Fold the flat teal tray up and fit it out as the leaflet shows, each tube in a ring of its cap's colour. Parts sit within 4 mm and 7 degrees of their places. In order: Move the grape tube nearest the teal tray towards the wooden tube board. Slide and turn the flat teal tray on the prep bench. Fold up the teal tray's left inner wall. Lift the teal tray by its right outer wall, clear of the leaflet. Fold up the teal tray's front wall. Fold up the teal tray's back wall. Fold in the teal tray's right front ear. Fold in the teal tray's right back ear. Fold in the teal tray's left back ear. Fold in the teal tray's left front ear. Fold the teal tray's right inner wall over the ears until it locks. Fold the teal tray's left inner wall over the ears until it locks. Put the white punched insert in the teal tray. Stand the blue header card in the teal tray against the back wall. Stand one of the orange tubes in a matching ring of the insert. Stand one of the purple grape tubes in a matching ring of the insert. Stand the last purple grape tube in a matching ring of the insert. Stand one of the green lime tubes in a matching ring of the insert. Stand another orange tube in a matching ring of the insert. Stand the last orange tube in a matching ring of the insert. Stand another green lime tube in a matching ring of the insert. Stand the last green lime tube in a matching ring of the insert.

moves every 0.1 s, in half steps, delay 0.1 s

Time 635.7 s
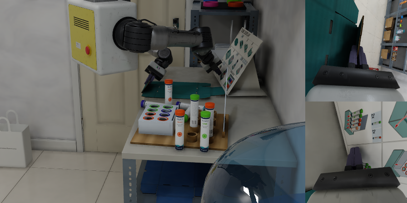C520 R589659800558573536578437502000e552595708 L491662762448564443418443510003e451603829

L480508490501498506500
hold
L480506490
hold
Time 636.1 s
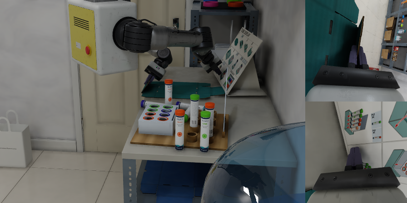C520 R589659800558573536578437502000e552595708 L491662762449564443418444511003e451603829

L479508492
hold
hold
hold
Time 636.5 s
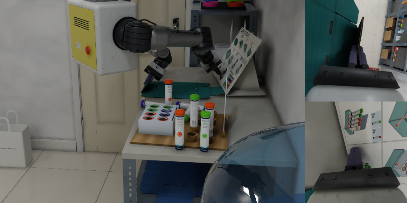C520 R589658800558573536578437502000e552595708 L491662762449564443418444511003e451603829

hold
hold
hold
L477508491500496507500
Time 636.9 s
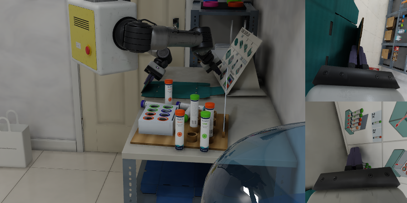C520 R589658800558573536578437502000e552595708 L491662762449565443418444511003e451603829

hold
L477508488
L477510488499496509500
L477510488
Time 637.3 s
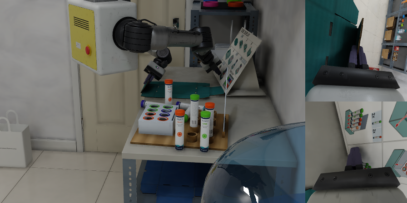C520 R588659800558573536578437503000e552595708 L490662761449565444418444510003e450602829

L477510488
hold
L479510492504494505500
R516512493
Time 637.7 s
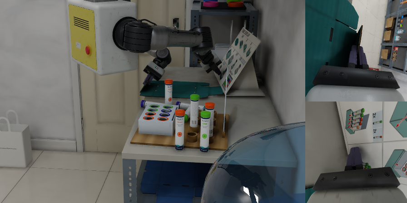C520 R589659800558573536578437502000e552595708 L490662761449564443418444511004e450603829

hold
hold
hold
hold
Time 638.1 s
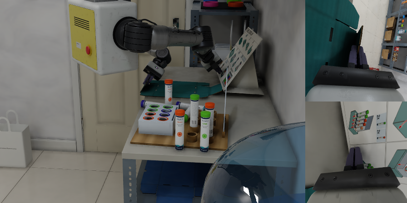C520 R589657801559572537577436503000e552594708 L490662761450565444417444509005e450602830

L479510492
hold
hold
L479510489
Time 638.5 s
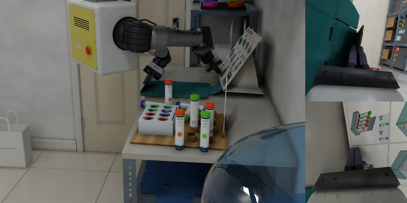C520 R589658800558573537577437503000e552595708 L489662761449564443418444511004e449603830

hold
L477510491
L476510490e493498503
L476512490
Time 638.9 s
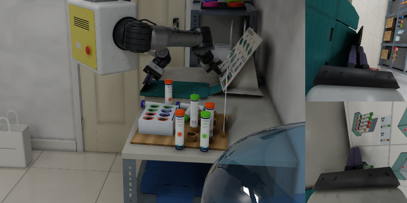C520 R588658800558573536577437503000e552595708 L489662761450565443417444510005e449602830

L475510491
hold
L476510490
hold
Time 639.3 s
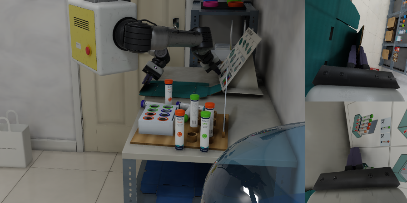C520 R588658801558573537578437503000e552595708 L489662761450566444417445509006e449601830

L477510491
hold
hold
hold
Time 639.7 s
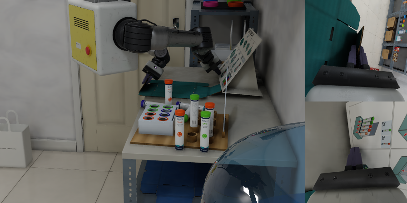C520 R588658801558573537578437503000e552595708 L488662761450565443417444510005e449601830

hold
hold
L479510489
L476510490
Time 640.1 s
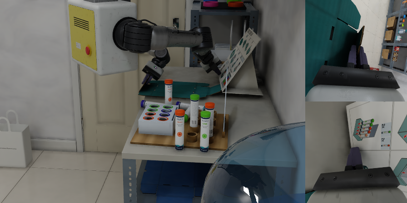C520 R588659800558573537578437503000e552595708 L488662761449565444417444510006e449601830

hold
L477510488
hold
L476512490
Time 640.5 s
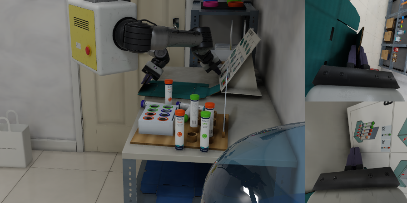C520 R588658801558573537578437503000e552595708 L488662761449565443418444510007e449602830

L475510487500494507500
hold
L479510489
hold
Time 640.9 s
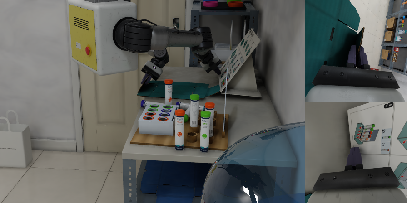C520 R588658800558573536578437503000e552595708 L487662760450565443417445510007e448602830

hold
R495502497500500500500 L498504496497500501500
L498502496
hold
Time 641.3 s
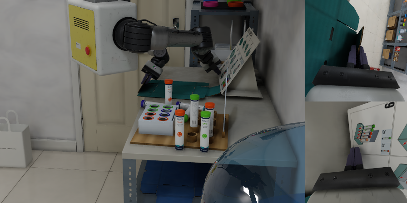C520 R587658800558573536578437502000e552595708 L487662760449566444417446512004e449601830

hold
hold
hold
hold
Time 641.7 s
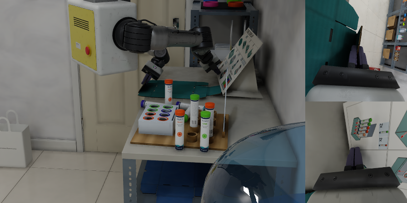C520 R587658801558573537578437503000e552594708 L488661760450566444417446511004e449601830

L494504499503494502500
hold
hold
hold
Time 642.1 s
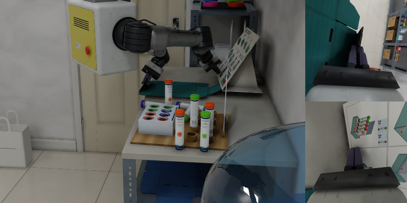C520 R587657801558573537578437503001e552594708 L488661760450566443416446511004e449601830

hold
hold
hold
hold
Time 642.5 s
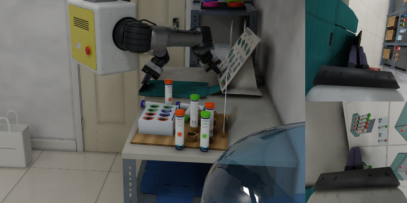C520 R587658800558573537578437503000e552594708 L488661760449566444417446512004e449601830

hold
hold
hold
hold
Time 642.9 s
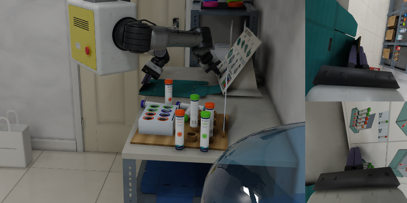C520 R587658800558573536578437503000e552595708 L488661760449566444417446512004e449601830

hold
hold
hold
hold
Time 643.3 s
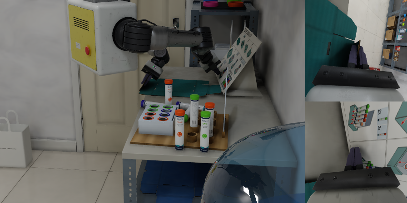C520 R587658800558573536578437503000e552595708 L488661760450566444417446511004e449601830

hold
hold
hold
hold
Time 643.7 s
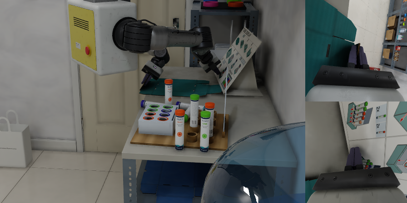C520 R587658800558573536578437503000e552594708 L488661760450566444417446511005e449601830

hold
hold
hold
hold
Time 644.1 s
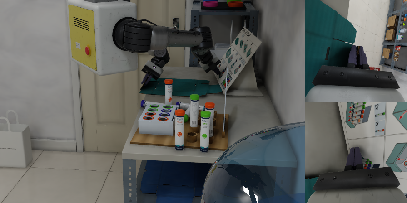C520 R587658800558573537578437503000e552595708 L488662760449566445417446511005e449601830

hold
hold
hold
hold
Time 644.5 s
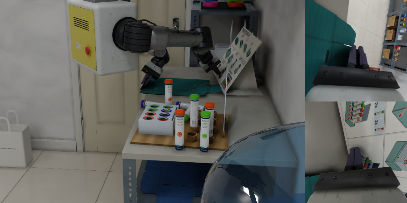C520 R587658800558573536578437503000e552594708 L488661760449565444417446512005e449601830

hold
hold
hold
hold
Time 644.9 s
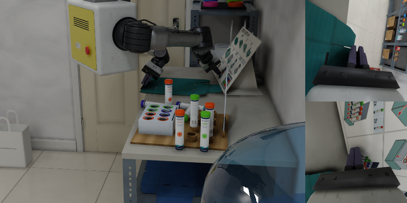C520 R587658800558573536578437503000e552594708 L488661760450566444417446511005e449601830

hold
L496504500
hold
hold
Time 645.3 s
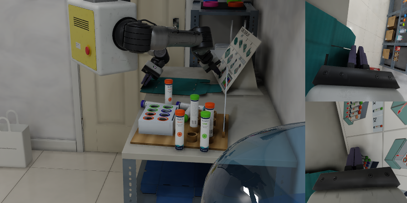C520 R587658800558573536578437503000e552594708 L488662760450566444417446511005e449601830

R508500479
R512496458
R518494445499502502500
R517492447 L498504499
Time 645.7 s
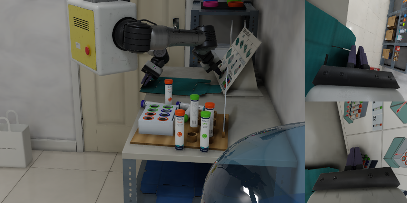C520 R589657794558573536578437502000e558592701 L487662760449565444417445511007e449601830

R518494459500502500500 L503504507503498499500
R520500472 L509504512503502499500
R520506482 L516504519501504498500
R525510487 L521506523499506497500
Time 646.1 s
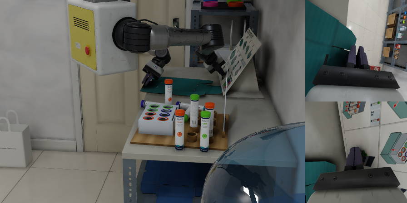C520 R592656788558573536578437502000e563590696 L489661762447566446417446516007e451601830

R525512490e501500498 L526508526499508497500
R522512490 L529508530502510497500
R522510490 L526508526500508496500
R521510492 L523508524500506496500
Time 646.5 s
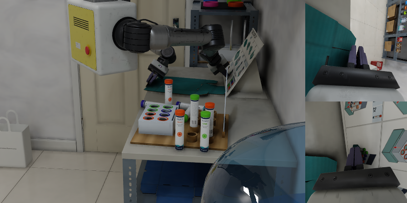C520 R597658786558573536578437502000e563591695 L495661768442566451419447525005e456601828

R520508494 L517508518500504496500
R519510493 L513508513499500497500
R511510493 L507508507500498496500
R509508494
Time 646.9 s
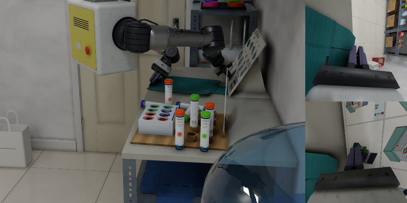C520 R600658786558573536578437502000e563592695 L498662771440566454420448529004e458601827

hold
hold
L499508502
hold
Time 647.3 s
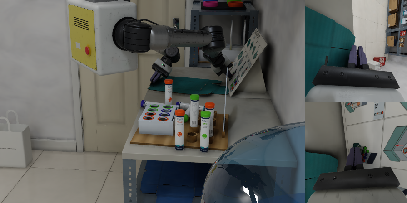C520 R601658786558573536578437502000e563592695 L498661771441567455419449530004e458601827

hold
hold
hold
hold
hold
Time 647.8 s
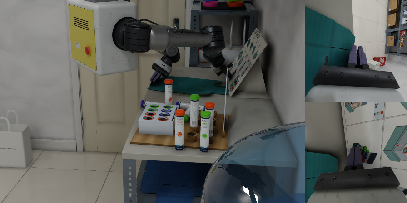C520 R600658786558573536578437502000e563592695 L498661771441567455419449530004e458601827

hold
hold
hold
hold
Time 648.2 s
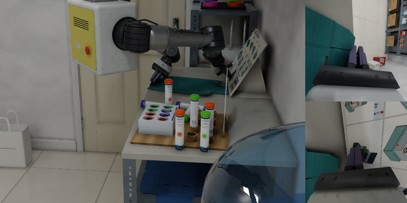C520 R600658786558573536578437502000e563592695 L498661771441567454419449530004e458601827

hold
L493510500
L488510500
L484508499
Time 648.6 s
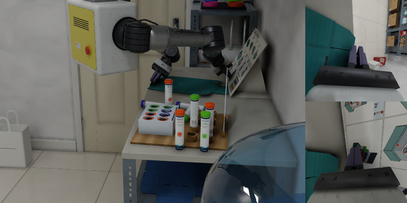C520 R600658786558573536578438502000e563592695 L498661771442568455419450529004e457601827

L480508502
L477510502e484498507
L476510501e487496506
Le488502504
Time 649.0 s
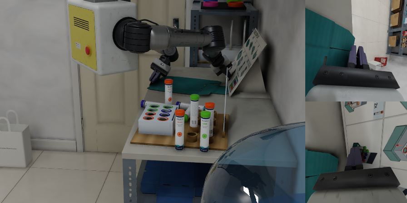C520 R600658786557573536578438502000e563592695 L497661772444569455417451528005e455599829

R512508491498502499500
R512508491
hold
L484510499
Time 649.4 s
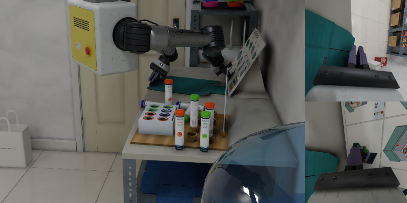C520 R599658786557574536578438502000e563592695 L496661772444569455417451528005e455599829

hold
hold
hold
hold
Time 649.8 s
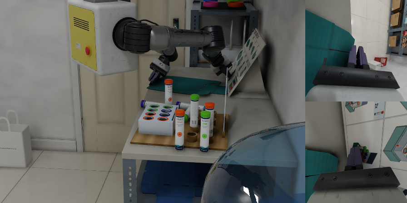C520 R600658786557574536578438502000e563592695 L496661772444569455417451528005e455599829

hold
hold
hold
hold
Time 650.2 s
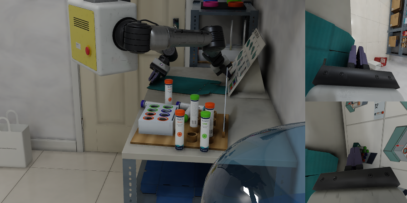C520 R600658786558574536578438502000e563592695 L496661772443569455418451528005e455599829

hold
hold
L493508500497498505500
L500506500496500502500
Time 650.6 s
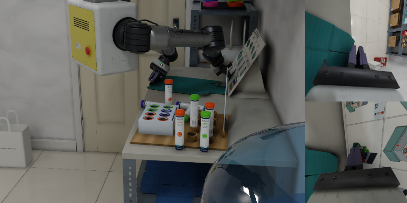C520 R600658786558574536578438502000e563592695 L496661772443568454418451529005e455599829

L504504500496500500500
R507506497 L508502503494500499517
R495502509 L505504503
R484498523501498498500 L505504503
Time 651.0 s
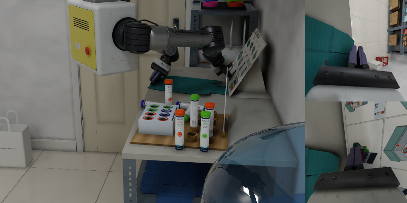C520 R600658786558573535578437502000e562592696 L498661772442567454419453534004e457600828

R485498552507494493500 L508498514
R495498572512490489500 L515492528
R506500570514490490500 L522492544
R515502552510492492500 L525496551498502499500
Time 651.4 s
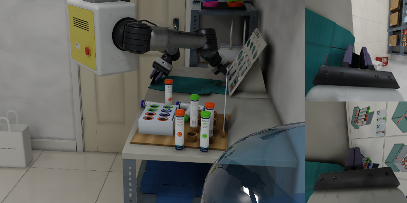C520 R599658799560567543574433502000e554597705 L501660778443567453418452532022e457599828

R523506524506494494500 L526498554
R523506505 L524500557498502499500e511492497
R517504496 L525502558498502496500e511490497
L524504557
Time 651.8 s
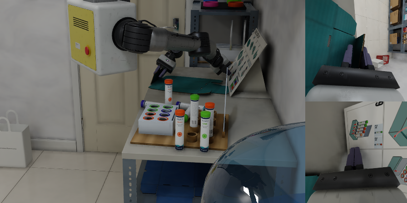C520 R602659802560565547572431502000e550600708 L506660790443567453418454534022e458598828

L521508550498502499500
L516512543497502501500
L513514536497502501500
L510514530498502499500
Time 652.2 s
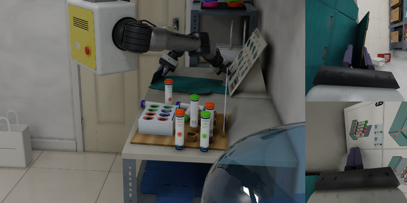C520 R602659802561565547572431502000e550600708 L509662800442566452418455536022e461599826

L507510516
L504504505
R515504495
hold
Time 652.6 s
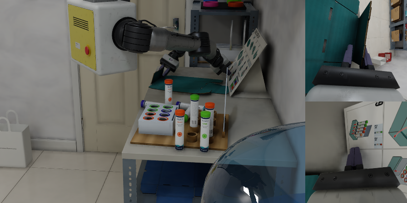C520 R602659802561565547572431502000e550600708 L510663803443566452418455536021e461600826

hold
hold
hold
hold
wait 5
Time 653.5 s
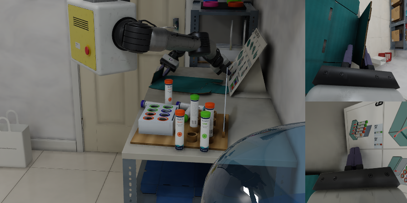C520 R602659802560565547572431502000e550600708 L510663803443567452418456536021e461600826

hold
R517504492 L500504493
R520506491 L497506489500500500496
R522506488 L497508486
R525506487 L497508486499500502494
